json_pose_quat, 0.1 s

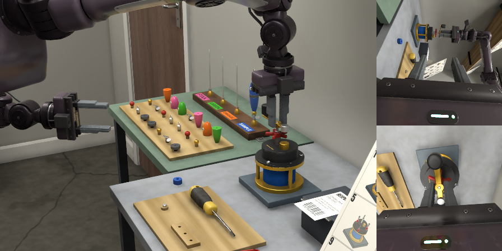R 501 -449 172, 0 -1 -100, 89 -46 0, 17. L 297 -79 160, 51 -86 0, 0 0 100, 50. Base. Camera -629 -1207 693, 69 63 -36, 67 -75 -4
{"right": {"position": [0.501, -0.449, 0.172], "rotation": [0.003, 0.855, 0.519, -0.001], "gripper": 0.017}, "left": {"position": [0.297, -0.079, 0.160], "rotation": [0.681, 0.682, 0.188, 0.188], "gripper": 0.050}, "base": [0.000, 0.000, 0.000]}

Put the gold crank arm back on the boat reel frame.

{"right": {"position": [0.501, -0.449, 0.164], "gripper": 0.000}}
